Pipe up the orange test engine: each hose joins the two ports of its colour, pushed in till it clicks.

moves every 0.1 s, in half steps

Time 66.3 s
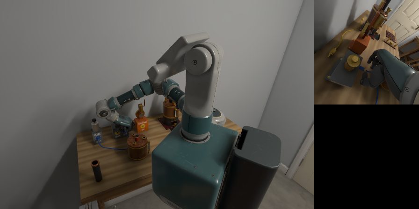C530 R453659452495599511592500539018t517524606i517571608m506543574r490541565l478539560e506584449

R534418480502474501500r500499501e545442512
R545410485502464501500r500499501e560434513
R550404491504456501500e570424508
R554404497504450501500e586428507
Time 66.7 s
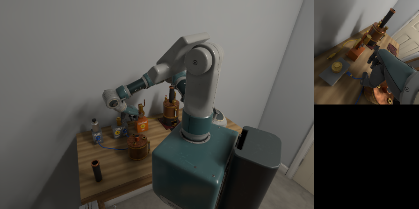C530 R463640450490599512577500564018t517524606i517570608m506543574r490540566l478539560e519570452

R555408502502450501500e601448510
R558416519502450501500e618472513
R560420533503448502500
R564424541503446502500
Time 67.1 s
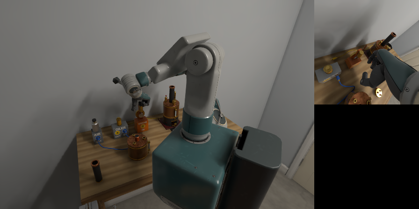C530 R476622455485599508547500588018t517524606i517570608m506543574r490540566l478539560e544563454

R565424543502446504500
R564426545502446504500
R564426548503446502500
R561430546502448501500
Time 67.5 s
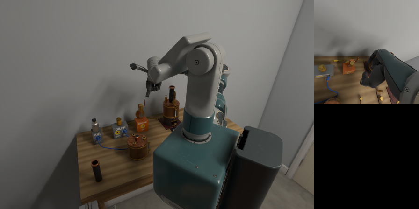C530 R490606465480598501508500600018t517524606i517570608m506543574r490540566l478539560e574574453

R557434540502452501500
R542450530502462501500
R529468518502476501500
R513484506502488501500
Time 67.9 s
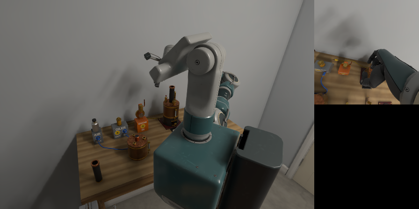C530 R498597471479598497484500599018t517524606i517570608m506543574r490540566l478539560e586586450

hold
hold
hold
hold
hold
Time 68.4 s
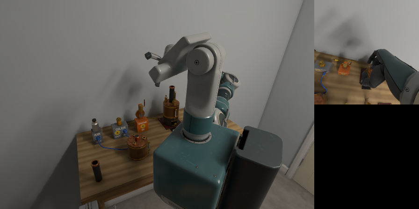C530 R498597471479598497483500599018t517524606i517570608m506543574r490540566l478539560e587586450

B499497500
B496490502
B492480505
B489471509
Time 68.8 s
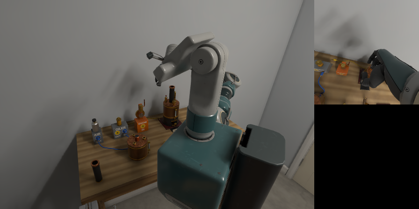C530 R501597474479598497482500598018t517524606i517570608m506543574r490540566l478539560e590587452

B486464511
B485459512
B485458512
B485460511
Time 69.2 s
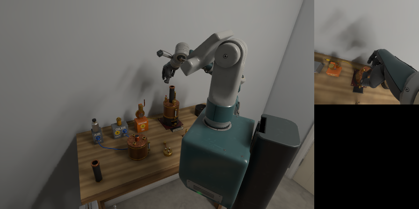C530 R511597485479598496479500598018t517524606i517570608m506543574r490540566l478539560e600587465

B486464510
B489471509
B493480506
B497490503
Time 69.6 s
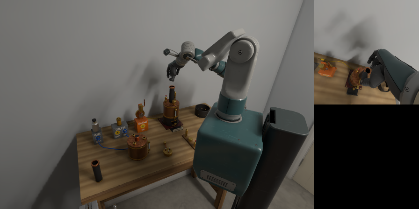C530 R518597491479598495477500597018t517524606i517570608m506543574r490540566l478539560e607586475

hold
hold
hold
R504500501
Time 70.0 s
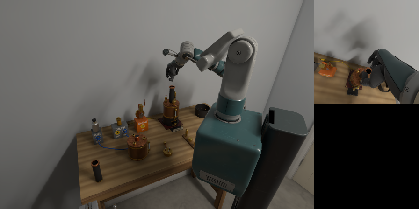C530 R517596491479598495477500597018t517524606i517570608m506543574r490540566l478539560e607586476

hold
hold
hold
hold
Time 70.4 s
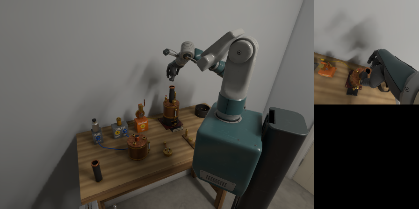C530 R517597491479598495477500597018t517524606i517570608m506543574r490540566l478539560e608586476

hold
R501500498
R501502498499498502500
R503504500497498500500
R503506502496496502500
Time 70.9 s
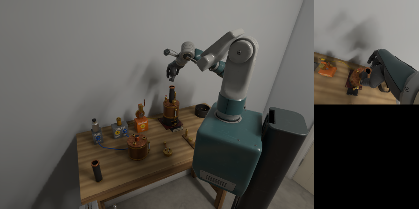C530 R518597491479598494476501597018t517524606i517570608m506543574r490540566l478539560e608587475

R502508504495496504500
R505510506493496503500
R509512509493494503500
R511512513495494504500
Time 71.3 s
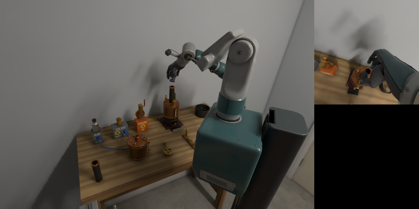C530 R518600493477597489472505596018t517524606i517570608m506543574r490540566l478539560e610590475

R514512515494496505500
R517510517494496505500
R522508521497496505500
R527506524497496505500
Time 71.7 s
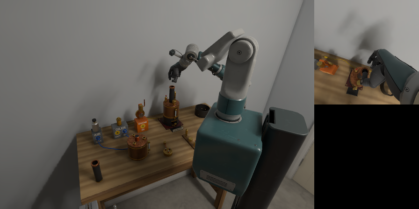C530 R522602498474595484469508595018t517524606i517570608m506543574r490540566l478539560e614596473

R531504525499498504500e529518484
R535500527502500504500e537502479
R538496527503500502500
R538490527505498503500e531496480
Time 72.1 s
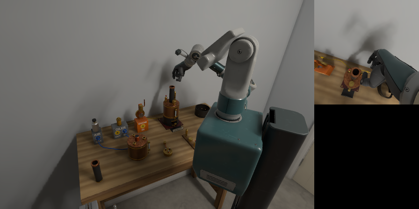C530 R529603504472595483467507594018t517524606i517570608m506543574r490540566l478539560e620598469

R538484527506498502500
R535482523507500500500
R532478520510500500500
R529478518511500498500
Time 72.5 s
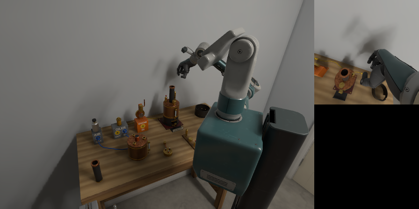C530 R536599510471595488466501594018t517524606i517570608m506543574r490540566l478539560e624598466

R526476516510500497500
R522476513508498499500
R515476510508498499500
R511480508508498499500
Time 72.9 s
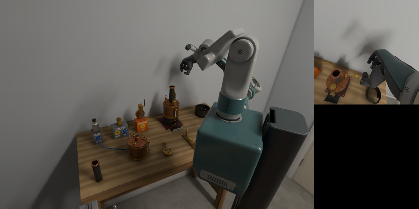C530 R541594514472596494465496594018t517524606i517570608m506543574r490540566l478539560e624598466

R507484505507498497500
R506488502
R503492500503500500500
hold
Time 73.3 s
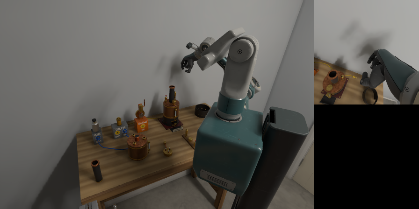C530 R542592515473596497464493593018t517524606i517570608m506543574r490540566l478539560e624598466

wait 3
R501500496
R499502494
hold
hold
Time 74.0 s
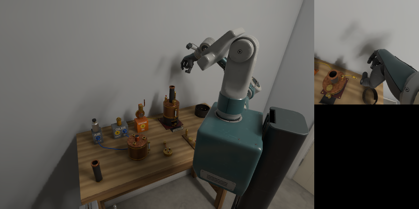C530 R542592515473596498464493593018t517524606i517570608m506543574r490540566l478539560e624598466

R501502498
R506512502t500502500i500498500
R510530507500498500500t500507498i501493498m500500498r500500498l500500498
R517554517500496503500t500502500i500498500m500501500r499500500l501500500
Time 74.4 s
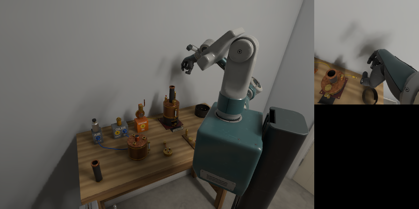C530 R543596516473596497464493593014t517526606i517568607m506543574r490540566l478539559e626599465

R525576527502494504500t500507498i501494498m500500498r500500498l501500499
R530590531502492504500t500498501i500502501m500500501r500500501l500500501e538530461
R530596531501492506500
R524598529501494506500l500500501
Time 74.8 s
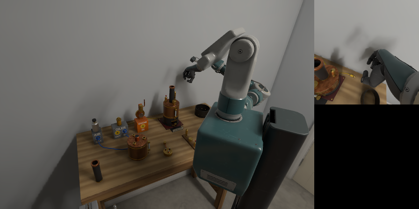C530 R549614523470595496459491591012t517528606i518567607m506543573r490540566l479539559e634605457

R517600524502494504500e522518472
R504602515502492504500t500499500e514518480
R493604507502492504500e509510487
R485604504502494504500e503504495
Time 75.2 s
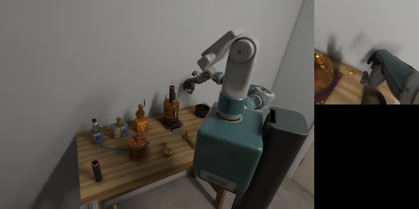C530 R550637527468595495454489588015t517526606i518568608m506544574r490540566l479539560e637607452

R480604503501494506500e495506504
R479600505501494506500e490504510
R480592508501494506500e486500517
R485570507e484498518
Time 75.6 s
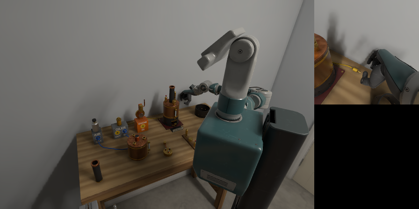C530 R546659529465593494451487586015t517526606i518568608m506544574r490540566l479539560e635608454

R489542505502498501500e488498514
R494518501e491502509
R498504496500498500500
hold
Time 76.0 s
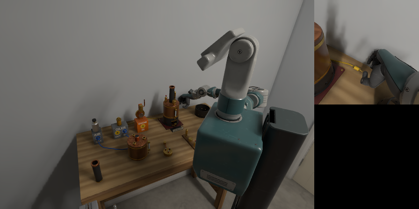C530 R544665530464593493449486585015t517526606i518568608m506544574r490540566l479539560e634608456

hold
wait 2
R498496499
R497496498
R497496498
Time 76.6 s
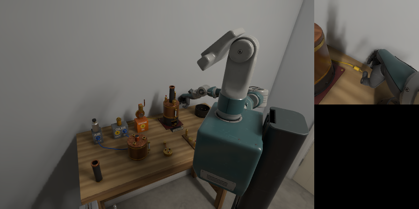C530 R544665530464593493449487585015t517526606i518568608m506544574r490540566l479539560e634608456

hold
hold
hold
R495508494t499495500i499505500
R490520490499502502500t499492500i499507500e492486511
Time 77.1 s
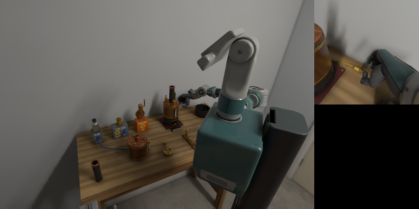C530 R544665530464593493449486585015t517526606i517568608m506544574r490540566l479539560e633608457

R484534488499504504500i499506500e486474520
R478544487e478466528
R475542487500502503500t500499500e475468529
R475534487e473474528
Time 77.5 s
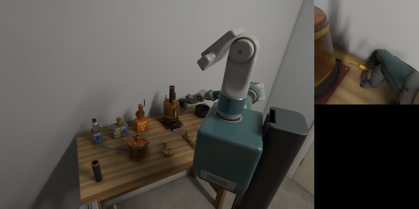C530 R539674528462592494451486586026t516518606i516575608m506544574r490540566l479539560e630601461

R481526492e477482523
R487522494i500501500e480488518
R493514495
R495510497
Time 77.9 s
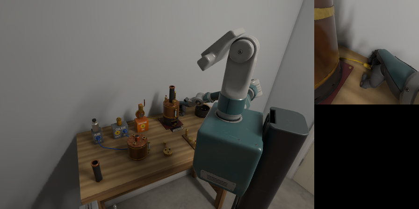C530 R537678527461592494452485586026t516518606i516575608m506544574r490540566l479539560e626599464

R497506498498500499500
hold
Ri500501500
hold
Rt500502500i500498500
R495502497t500504500i500495500
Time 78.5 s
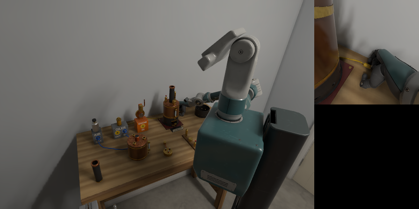C530 R537678527461592494452485586025t517519606i516575608m506544574r490540566l479539560e626599465

R492500497t500504500
Ri501495500
R498500496t500502500i501495500
R499500494i500495500
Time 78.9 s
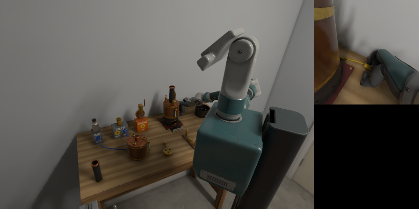C530 R536678527462592493451486586018t517523606i517568608m506544574r490540566l479539560e626599465

Rt500503500i500495500
R498502496t500504500i500495500
Rt500504501i500499500
Rt501504501i500501500
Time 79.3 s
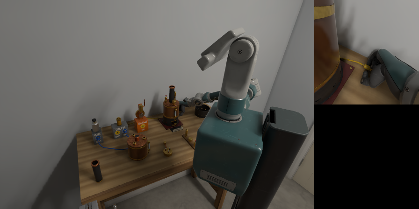C530 R536679527462592493452486586012t517526606i518563608m506544574r490540566l479539560e626599465

Rt501504500
R500502497t500504500
Rt500504500
hold
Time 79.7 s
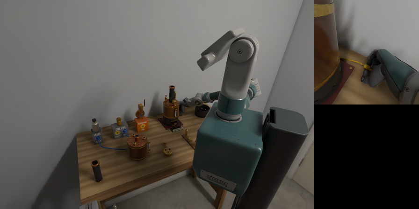C530 R536679527462592493452486586008t518531606i518565608m506544574r490540566l479539560e626599465

Rt500503500
Rt499502500
Rt499502500
R499496494
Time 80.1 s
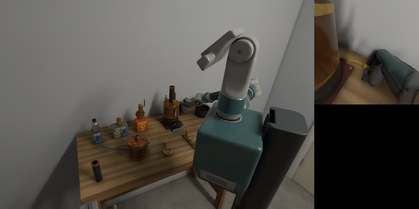C530 R536679527462592493452486586005t518534606i518565608m506544574r490540566l479539560e626599465

R499488494t500502500
R501472496
R501454496
R503434495498502499500t500501500
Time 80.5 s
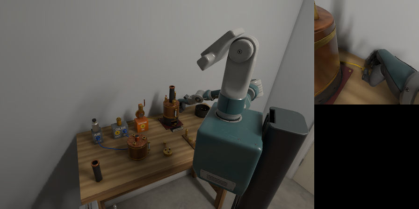C530 R537672527462592493452486587003t518536606i518565608m506544574r490540566l479539560e628599463

R506416495500502497500t500501500
R509402494500502497500t500497500i500499500e529502474
R509394494500502497500t500504497i501492497m500500499r500500499l500500499e525506476
R509390494500502497500t500499500i500498500m500500501r499500500l501500500e518506481
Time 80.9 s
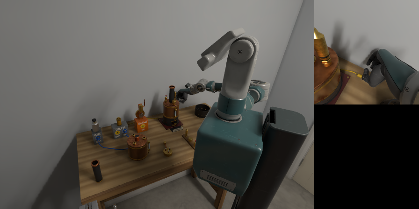C530 R539650526463593494453487588000t518537605i518561607m506543573r490540566l479539559e634599458

R510388497500504497500t500502501i501496501m500500501r500500501e510502490
R510390497i500497501m500500501r500500501e501500498
R508392496498502499500i500495500e494502505
R501394491498502499500t500502500i500495500e490502510
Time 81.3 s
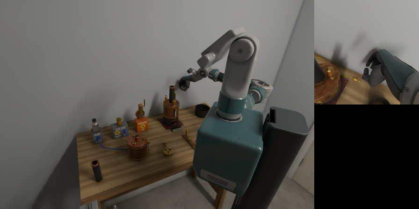C530 R541627526465593494455489589000t518538607i518557608m506543574r490540566l479539560e635600456

R493398485500504497500i501495500
R479406475498502496500t500502500i501495500
R464412467498502496500t500503500i501496500
R451418458t500504500
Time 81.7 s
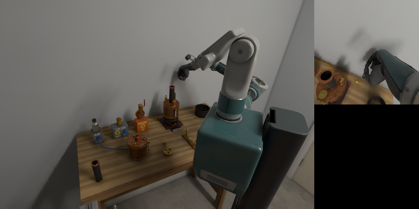C530 R536607520467594494457491590000t518540607i519552609m506543574r490540566l479539560e630597461

R443422450500502497500t501507496i501493496m500500499r500500499l500500499
R438426446t502512492i502488492m500500497r500500497l500500497
R436428445498502499500t501507495i501492495l501500497
R439430444498502499500t500501499i500498499m500500497r500500497l501500497
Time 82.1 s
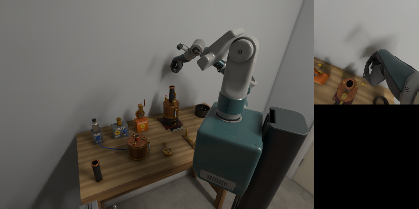C530 R523591509468595494458492590000t518541606i519551608m506543572r490540564l479539557e619593470

R442432440500502497500m500500497r500500497l501500497
R450442428498504496500i500499499m500500497r500500497l500500498
R459452417498506496500m500500497r500501498l500501499
R468464406498508499500e455472515
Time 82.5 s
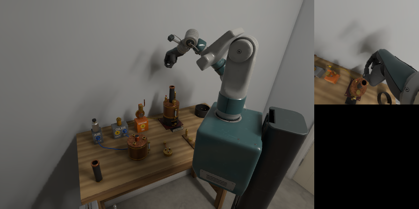C530 R513579494470595494461493592000t517540607i519552608m506544568r490540560l479540555e604587478

R477474401498508499500t500501499l500501500
R489484401500508497500
R498496410498508496500m500500501
R513512430497506498500
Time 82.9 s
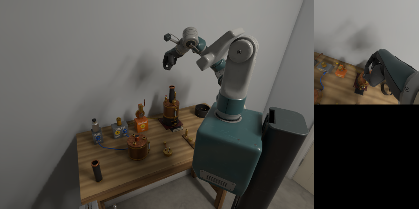C530 R511577474471596496468494594000t517540606i519552608m507543568r490541560l479540555e595581480

R534526453497504498500
R557544479
R571558496500498497500
R579566507498496496500
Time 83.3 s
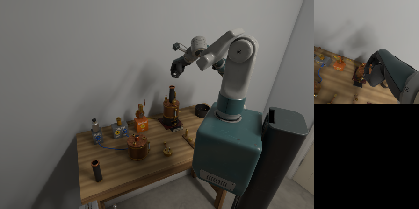C530 R524588471473596495468496595000t517540606i519552608m507543568r490541560l479540555e606587476

R581568511
R582568512500498497500
R582568512501496496500e609566413
R581570513
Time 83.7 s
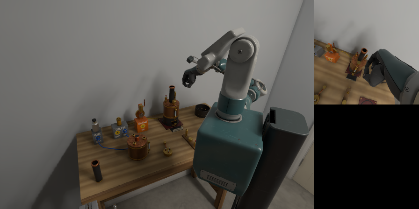C530 R541603474475596493466497594000t517540606i519552608m507543568r490541560l479540555e630600461

R581570513500498497500
R583570515498498496500
R582570516498498496500e559558385
R576574517500498497500e543558388
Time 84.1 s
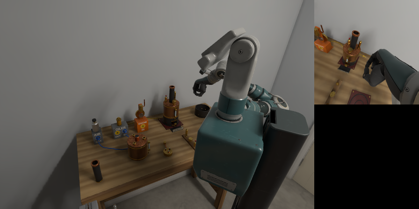C530 R559619478476597491464500593000t517540606i519552608m507543568r490541560l479540555e646612437

R571578518500500497500e530550396
R563582522501500496500e520540409
R554582524501500496500e513532423
R541570519500502497500e505522445
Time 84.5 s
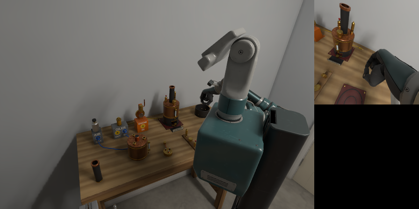C530 R572636483478597491464501593000t517540606i519552608m507543568r490541560l479540555e651621417

R527554514e505506462
R521546512500502497500e524444470
R522546513e535388475
R532562518e524386483
